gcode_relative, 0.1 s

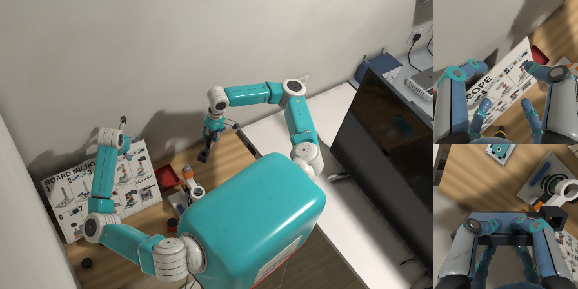R 427 -207 1073, 2 0 -100, 31 95 1, 22, tips 0 -17 123, 17 0 122, 0 19 122, -18 0 123. L 574 113 1088, 34 -37 -87, -18 -93 32, 71, tips 0 43 123, 42 0 123, 0 -42 123, -43 0 123. Base. Camera -352 557 2414, 43 -44 -79, -64 -76 8

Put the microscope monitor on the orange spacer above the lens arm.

T1 G91 G1 X-4.0 Y9.0 Z7.4 A0.0 B0.4 C-4.1 S7.2
T1 M100 (middle) -1.0 0.0 0.0
T2 G91 G1 X0.0 Y0.0 Z0.0 A0.0 B0.0 C0.0 S71.7
